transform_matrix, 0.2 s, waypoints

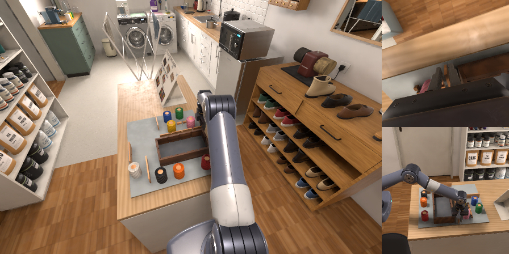R 680 -145 43, 0 1 -100, -100 -1 0, 19. Base. Camera 21 129 749, 68 -21 -70, -29 -96 0
matrix: 0.006 -1.000 -0.005 0.680 -1.000 -0.006 0.007 -0.145 -0.007 0.005 -1.000 0.043; gripper: 0.019
base: 0.000 0.000 0.000

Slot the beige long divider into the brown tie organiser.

matrix: 0.006 -1.000 -0.004 0.680 -1.000 -0.007 0.007 -0.123 -0.007 0.004 -1.000 0.065
